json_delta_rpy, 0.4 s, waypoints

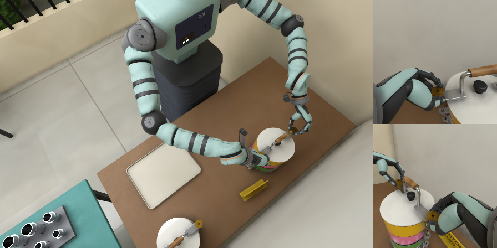R 619 -92 202, -18 51 -84, 95 32 0, 17, tips 12 25 104, 17 54 106, 3 56 105. L 630 92 201, 14 -52 -84, -97 -25 0, 15, tips 14 -25 104, 26 -49 104, 3 -55 105. Base. Camera 661 -436 1020, -37 22 -90, 61 79 -6

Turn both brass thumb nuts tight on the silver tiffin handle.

{"right": {"position": {"x": 2.0, "y": -2.5, "z": 0.2}, "rotation": {"roll": 0.2, "pitch": 0.0, "yaw": -2.0}, "grip": 0.04, "thumb": {"thumb_x": 5.2, "thumb_y": 31.9, "thumb_z": -16.0}, "index": {"index_x": -0.7, "index_y": -25.1, "index_z": -11.6}, "middle": {"middle_x": 1.0, "middle_y": -13.3, "middle_z": -5.5}}, "left": {"position": {"x": 0.5, "y": 2.8, "z": 0.7}, "rotation": {"roll": -0.1, "pitch": 0.1, "yaw": -0.1}, "grip": 0.00, "thumb": {"thumb_x": 0.7, "thumb_y": -31.3, "thumb_z": -15.5}, "index": {"index_x": -9.4, "index_y": 13.8, "index_z": -6.2}, "middle": {"middle_x": 0.8, "middle_y": 15.3, "middle_z": -6.3}}, "base": {"forward": 0.1, "left": 0.0, "turn_left": 0.0}}
